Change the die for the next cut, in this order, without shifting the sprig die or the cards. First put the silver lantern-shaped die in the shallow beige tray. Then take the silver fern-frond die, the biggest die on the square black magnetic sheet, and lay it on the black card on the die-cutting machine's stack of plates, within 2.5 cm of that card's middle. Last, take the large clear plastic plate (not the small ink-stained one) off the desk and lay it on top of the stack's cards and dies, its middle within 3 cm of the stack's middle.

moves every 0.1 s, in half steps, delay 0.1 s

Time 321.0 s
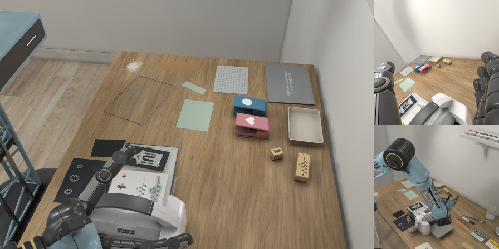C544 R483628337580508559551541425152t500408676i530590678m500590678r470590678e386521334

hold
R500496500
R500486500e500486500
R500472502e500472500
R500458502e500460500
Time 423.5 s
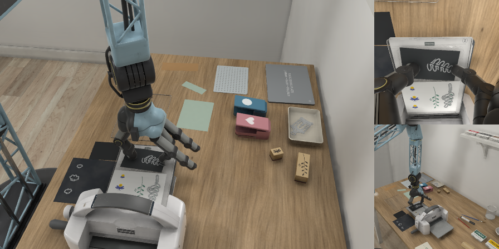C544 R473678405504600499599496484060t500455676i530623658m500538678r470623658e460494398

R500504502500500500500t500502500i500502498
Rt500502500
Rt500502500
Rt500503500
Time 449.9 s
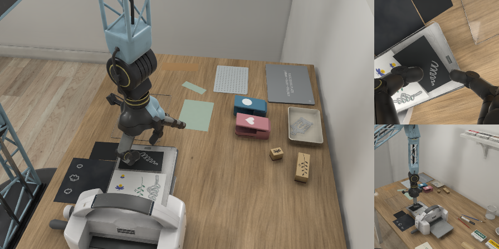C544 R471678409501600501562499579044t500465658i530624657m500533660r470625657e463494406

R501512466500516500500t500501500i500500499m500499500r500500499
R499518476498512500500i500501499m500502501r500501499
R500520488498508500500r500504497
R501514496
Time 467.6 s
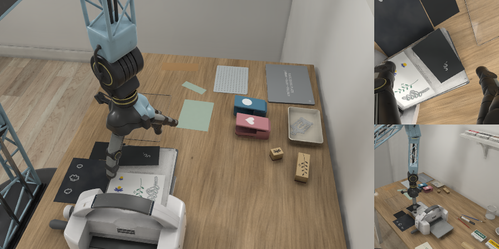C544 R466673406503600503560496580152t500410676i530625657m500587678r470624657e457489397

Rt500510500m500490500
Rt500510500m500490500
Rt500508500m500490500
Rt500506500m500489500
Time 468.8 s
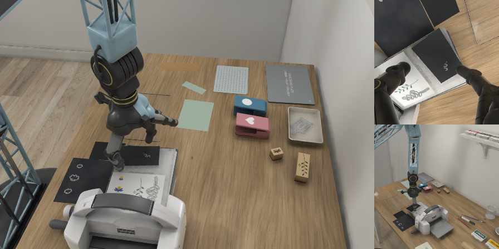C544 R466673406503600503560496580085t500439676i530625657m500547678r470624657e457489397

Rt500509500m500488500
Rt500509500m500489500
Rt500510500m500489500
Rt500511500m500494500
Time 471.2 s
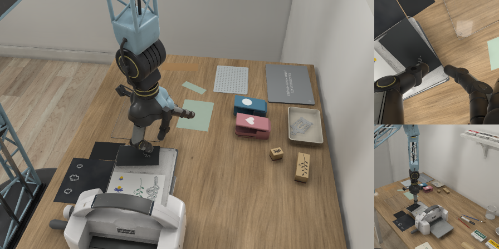C544 R479675417503600504560494580028t500473676i530623659m500524678r470625657e462491408

R505512505
hold
hold
hold
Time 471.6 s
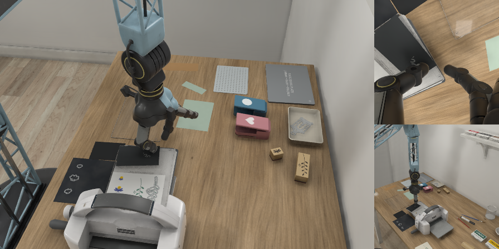C544 R480677418503600504560494580028t500473676i530622659m500524678r470625657e463494411

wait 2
R500500500
R500502500
hold
R500502500
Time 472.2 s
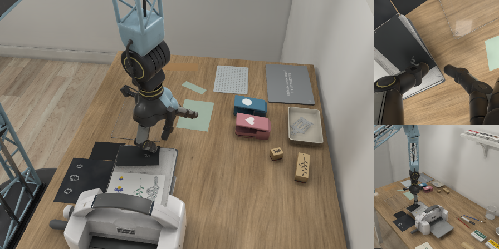C544 R480677418504600505560494580028t500473676i530622659m500524678r470625657e463494410

R500502500
R500504500
hold
R500502500
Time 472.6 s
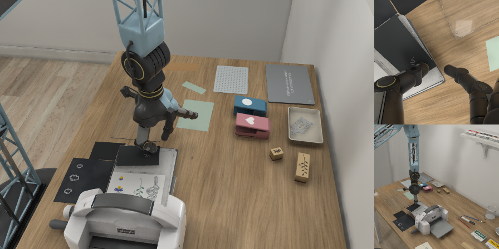C544 R480678418504600505560494580028t500473676i530622659m500524678r470625657e464494410

R500500500
hold
hold
hold
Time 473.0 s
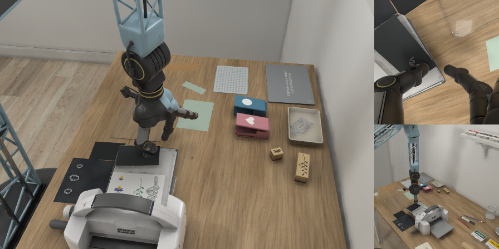C544 R480678418503600504560494580028t500473676i530622659m500524678r470625657e464494410

hold
hold
hold
hold
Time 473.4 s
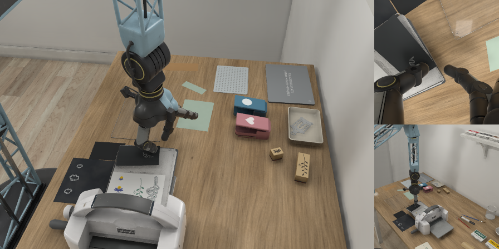C544 R480678418504600504560494580028t500473676i530622659m500524678r470625657e464494410

R502502498
R506502499t500500501
R510500497
R512500498
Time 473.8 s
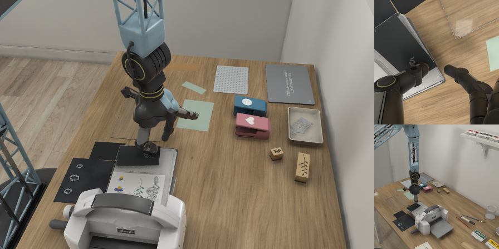C544 R480678418503600504560494580028t500473676i530622659m500524678r470625657e464494410

R512502498
R512502498
R512502498
R512500498
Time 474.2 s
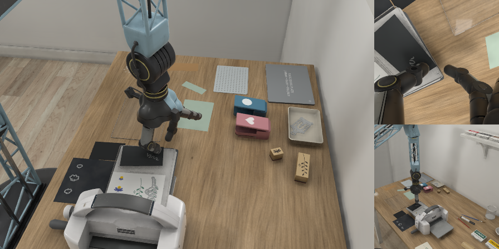C544 R483678417503600504560494579027t500473676i530622659m500524678r470625657e464495412

R510500497
hold
R502502498t500500499
hold
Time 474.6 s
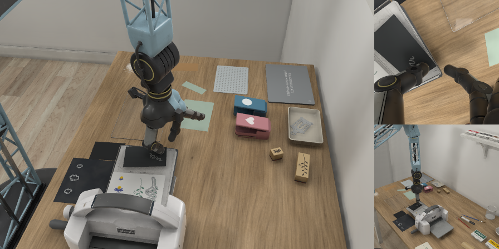C544 R485678417503600504560494579027t500473676i530622659m500524678r470625657e464495412

hold
hold
hold
hold
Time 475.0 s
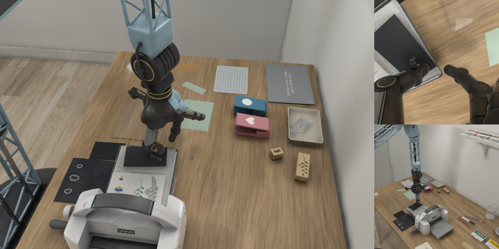C544 R485678417503600504560494580027t500474675i530622659m500524678r470625657e465495412

hold
Rt500500501
hold
Rt500499501
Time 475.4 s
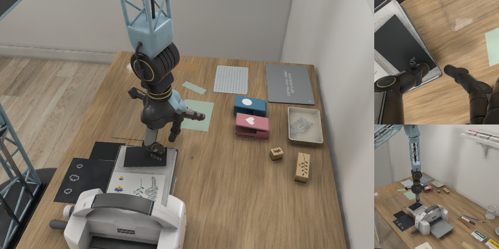C544 R485678417504600504560494580027t500474675i530622659m500524678r470625657e465495412

hold
hold
hold
hold
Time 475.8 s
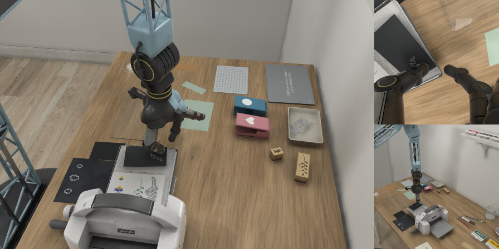C544 R485678417503600504560494580027t500474676i530622659m500524678r470625657e464495412

hold
hold
hold
hold
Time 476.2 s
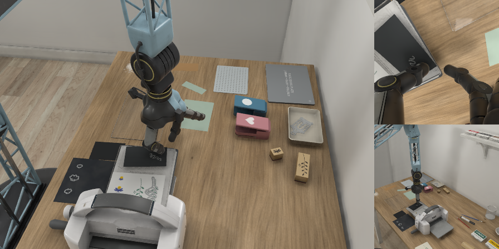C544 R485678417503600504560494580027t500474676i530622659m500524678r470625657e464495412

hold
hold
hold
hold
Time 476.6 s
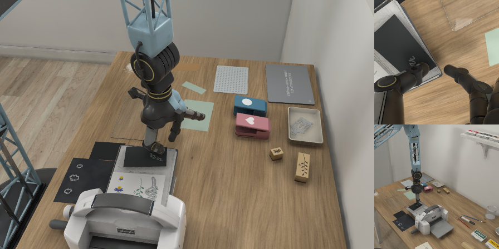C544 R485678417503600504560494580027t500474676i530622659m500524678r470625657e464495412

Rt500498500
hold
hold
hold
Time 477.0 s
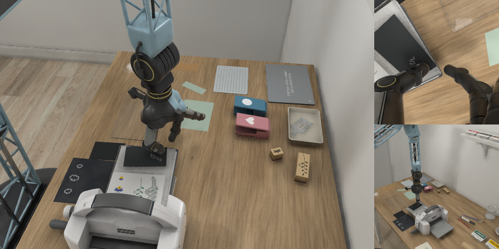C544 R485678417503600504560494580028t500473676i530622659m500524678r470625657e465495412

hold
hold
hold
R498492500
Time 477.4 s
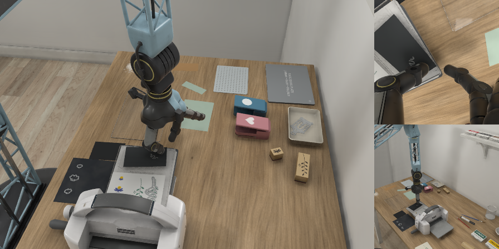C544 R485678417503600504560494580028t500473676i530622659m500524678r470625657e464495412

R495484495
R482486483t500500501
R468494467500498502500t500501500
R458498458498496502500
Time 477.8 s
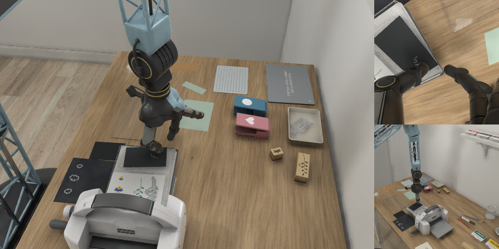C544 R483675415504600504560494580029t500472676i530622659m500524678r470625657e463493411

R456500455498496502500
R466506469498498502500
R482512481
R495510493
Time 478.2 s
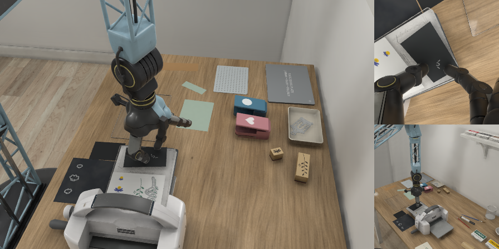C544 R475676407502600503558496581028t500473676i530622659m500524678r470625657e461492403

R498504500
hold
hold
hold
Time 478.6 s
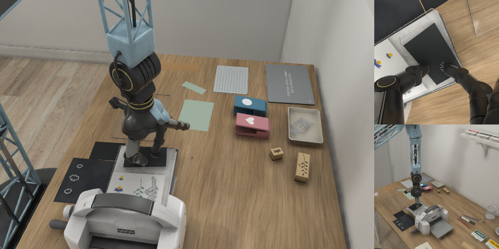C544 R474677406502600503559497581028t500473676i530622659m500524678r470625657e461493402

R500500498
R500502498
hold
R500504500
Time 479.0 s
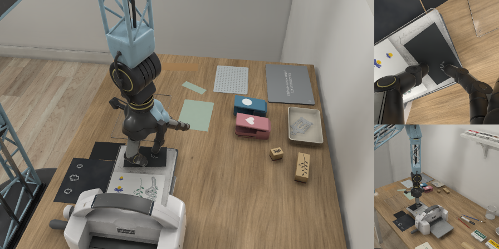C544 R474677406502600503559497581028t500473676i530622659m500524678r470625657e461493402

hold
R500502500
R500502500
R500504500
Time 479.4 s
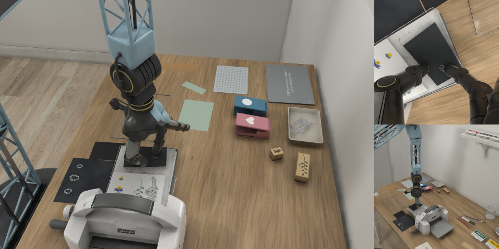C544 R474678406502600503559497581028t500473676i530622659m500524678r470625657e462494402

R500500500
hold
hold
hold
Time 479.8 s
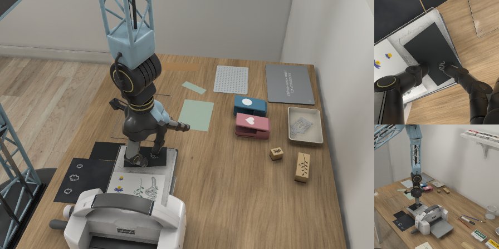C544 R474678406502600503559497581028t500473676i530622659m500524678r470625657e462494402

hold
hold
hold
hold
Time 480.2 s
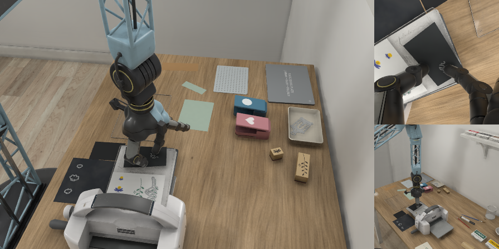C544 R474678406502600503559497581028t500473676i530622659m500524678r470625657e462494402

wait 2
R500500500498498502500i500502498
Rt500503500m500497500
Rt500505500m500496500
Rm500496500
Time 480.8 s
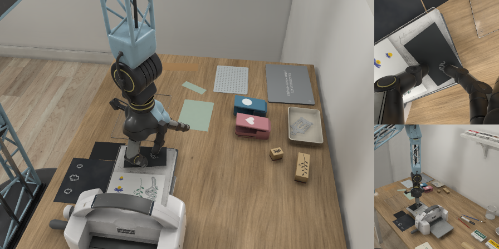C544 R474678406501600502558498581027t500474676i530622660m500524678r470625657e462494404

Rt500505500m500496500
Rt500505500m500496500
Rt500505500m500496500
Rt500505500m500496500
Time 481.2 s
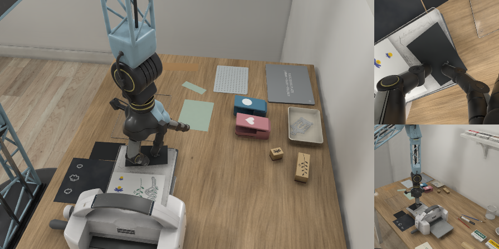C544 R474678406501600502558498581016t500479676i530621660m500519678r470625657e462494404

Rt500505500m500496500
Rt500505500m500496500
Rt500505500m500496500
R500502500t500505500m500496500
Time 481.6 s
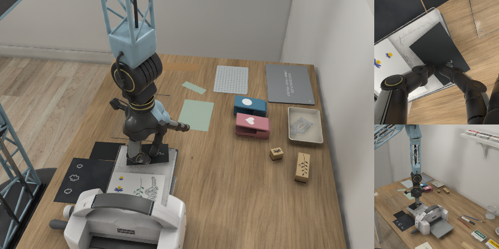C544 R474678406501600502558498581006t500485676i530621660m500514678r470625657e462494404

Rt500505500m500496500
Rt500505500m500496500
Rt500505500m500495500
Rt500505500m500495500
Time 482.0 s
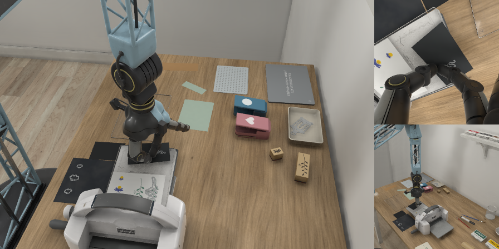C544 R474678406501600502558498581000t500490676i530621660m500510678r470625657e462494405

Rm500494500
Rt500503499m500496499
R500502500t500506498i500501499m500492497r500497502
R500500500i500499501r500496504
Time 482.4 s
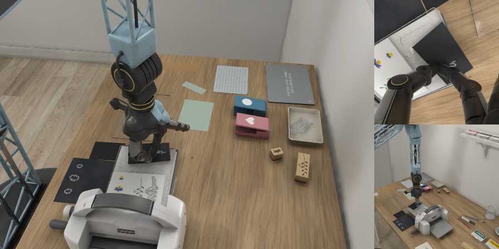C544 R474678406501600502558498581000t500491677i530621660m500509680r470625657e462494405

R498500498500502500500t500505498m500493497r500496503
R493502495500506500500r500495504
R489502494500508500500m500494497
R487502494500508500500
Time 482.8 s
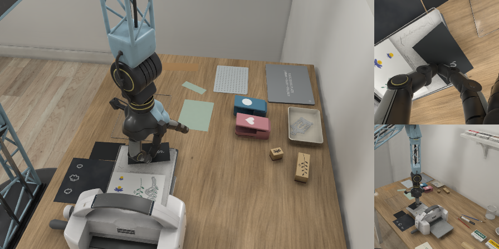C544 R474678406501600502559498580000t500491677i530620661m500510680r470619661e462494404

R489500492500506500500i500501499m500494498r500499500
R489500492500506500500r500501499
R489502492500508500500
R487502494500508500500t500504499i500502498r500502499
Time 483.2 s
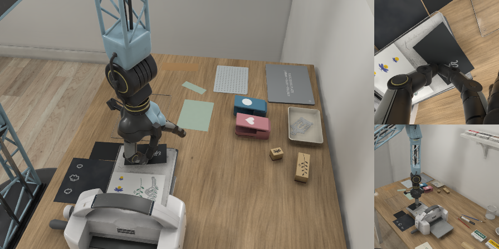C544 R471678404502600502563498577000t500491677i530619662m500510680r470617663e461494401

R487500494500506500500
R489502494500506500500
R489502492500508500500
R489500494500508500500r500501499
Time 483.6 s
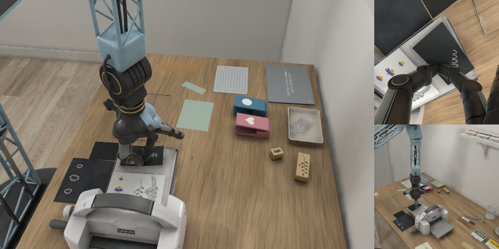C544 R469678403502600501567498574000t500492677i530618663m500511680r470619662e460494399

R491502495i500504496
hold
hold
R500500500
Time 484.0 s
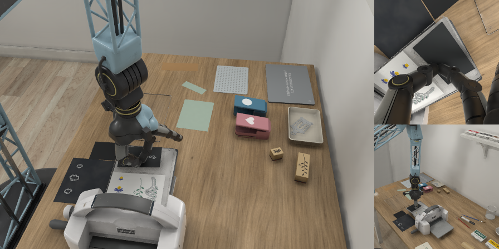C544 R467678402502600501570498571000t500492677i530617664m500510680r470620661e460494397

R500494500t500508496i500505496m500486494r500499501
R500490500t500512494m500480491r500497502
R501484504t500506496i500505496m500487493r500499501
R503484507t500503498i500504496m500491496r500503497
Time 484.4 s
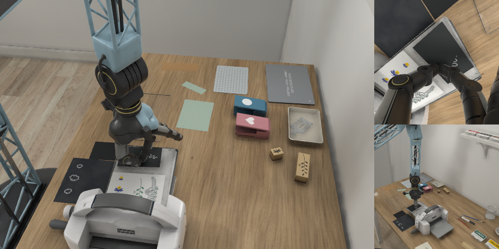C544 R467677402502600501570498571000t500493677i530619662m500510680r470619662e459493397

R503488505t500496499i500504496m500499498r500506495
Rt500493500i500504496m500503499
Rt500490500m500507499
Rt500488500m500510500
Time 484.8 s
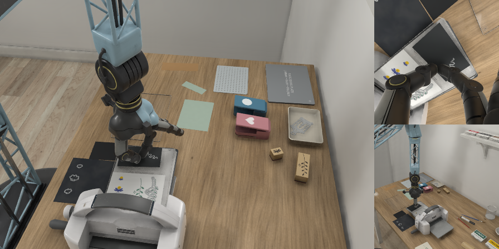C544 R468674403502600501570498571000t500489676i530620661m500511679r470623658e458490399

Rt500488500m500511500r500501499
hold
hold
hold
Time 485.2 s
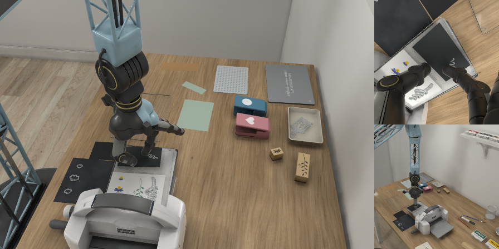C544 R468674403502600501570498571023t500476676i530621660m500522678r470624657e458490399

hold
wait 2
R504502503500498500500
R507502507500492500500
R510502512500486502500
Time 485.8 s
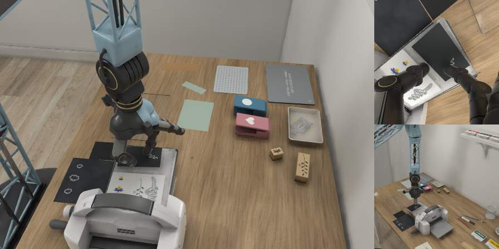C544 R468675403502600501569498572026t500474676i530621660m500524678r470625657e458491399

R512502514500484502500
R512502514500484502500
R512502512500484500500
R509508507500488500500
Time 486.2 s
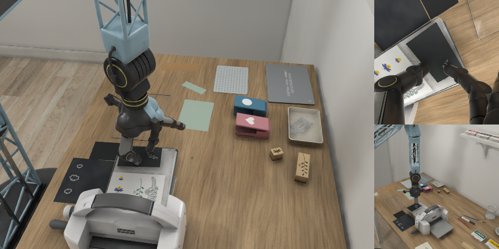C544 R471675406500600501560499580026t500474676i530621660m500524678r470625657e460491404

R505514505
R502510502500498500500
hold
hold
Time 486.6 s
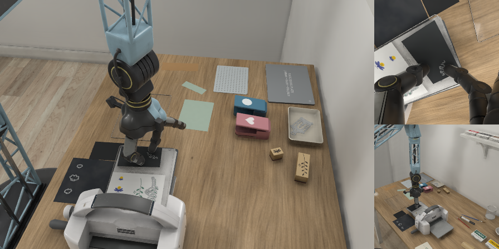C544 R472677407500600501557499582026t500474676i530621660m500524678r470625657e462493405

hold
hold
R498502498
R498502498498500500500
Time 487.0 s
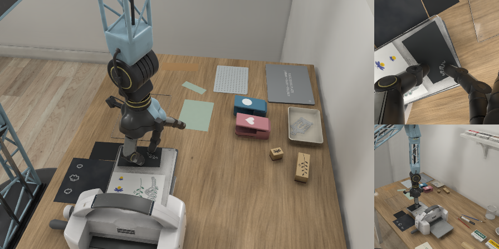C544 R472677407500600501557499582026t500474676i530621660m500524678r470625657e462493405

hold
R500502502
R498504500
hold
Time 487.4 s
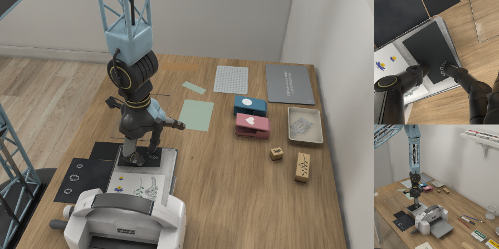C544 R472678407501600501557499582026t500474676i530621660m500524678r470625657e462493406

R500502500
R502502500
R500504500
R500500500
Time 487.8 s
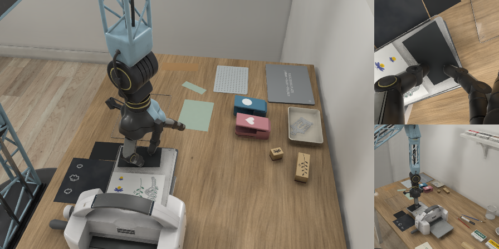C544 R472678406500600501557499582026t500474676i530621660m500524678r470625657e463494406

hold
hold
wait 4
R500496500
R502492500
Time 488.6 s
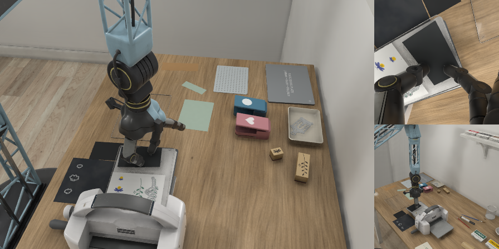C544 R472678407501600501557499582026t500474676i530621660m500524678r470625657e463494406

R508490503
R513490506
R511492506
hold
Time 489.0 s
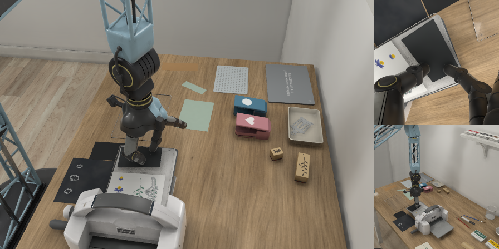C544 R473676407501600501557499582026t500474676i530621660m500524678r470625657e462492408

hold
hold
hold
hold
R498500500502494500500
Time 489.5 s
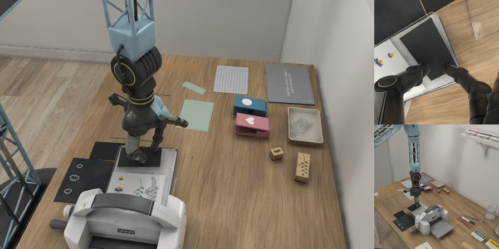C544 R474676407501600501557499582026t500474676i530621660m500524678r470625657e462492408

R496500499502488498500
R492500497502480498500
R488498496504472499500
R486498498506468499500
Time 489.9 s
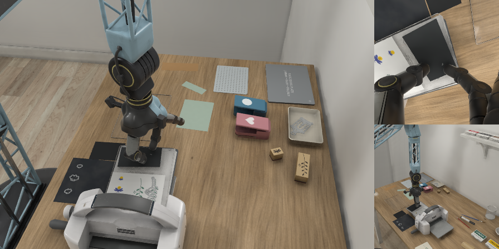C544 R473676407501600502547498588026t500474676i530621660m500524678r470625657e461492406

R486498498506466499500
R486500496504464499500
R486500496504464499500
R486498498506466499500
